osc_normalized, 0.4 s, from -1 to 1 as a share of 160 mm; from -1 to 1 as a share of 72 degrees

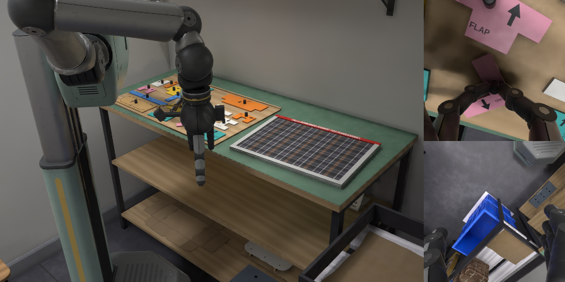R 382 -500 339, 0 0 -100, 0 100 0, 126, tips 0 -75 145, 23 74 147, 0 74 147, -23 74 147. L 319 381 35, 0 -1 -100, 91 -41 0, 8, tips 0 13 145, 23 -99 132, 0 -12 147, -23 -99 132. Base. Camera 425 -1391 873, -2 88 -48, 100 -1 -5

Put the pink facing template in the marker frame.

[0.000, 0.000, 0.000, 0.000, 0.000, 0.000, -1.00, 0.000, 0.000, 0.000, 0.000, 0.000, 0.000, 0.000, 0.000, 0.000, 0.000, 0.000, 0.000, 0.002, 0.001, 0.110, 0.000, 0.000, 0.000, 1.00, 0.000, -0.018, -0.013, 0.000, 0.045, 0.033, 0.000, 0.012, -0.011, 0.000, 0.045, 0.033, 0.000, 0.000, 0.000]
